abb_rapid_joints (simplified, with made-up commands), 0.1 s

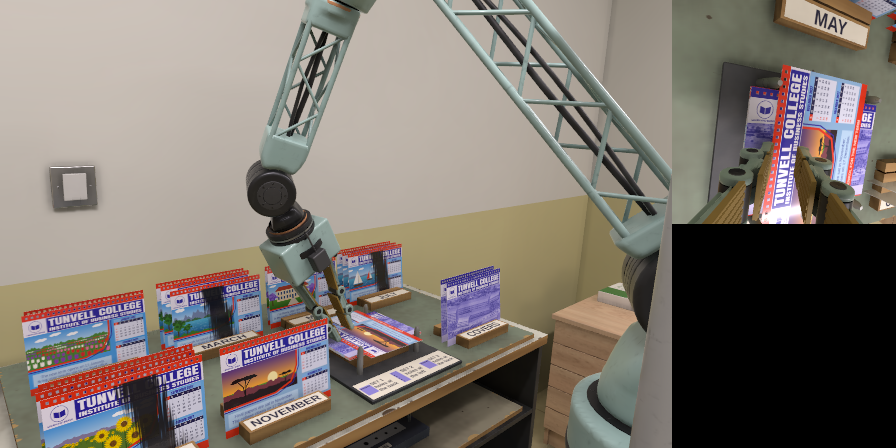R joints -27 35 123 -38 43 60, 587 123 94, 0 -47 -88, 0 -88 47, 26. Torso joints 157. Camera -147 731 498, 76 -62 -20, -63 -78 2
MoveAbsJ [-26.9,35.0,123.1,-38.4,42.6,60.3], v10, fine, tool0;
g_MoveTo 26.0;
Set_torso [156.8];

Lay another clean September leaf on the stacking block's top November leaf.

MoveAbsJ [-27.2,34.9,122.8,-37.8,42.7,59.9], v50, fine, tool0;
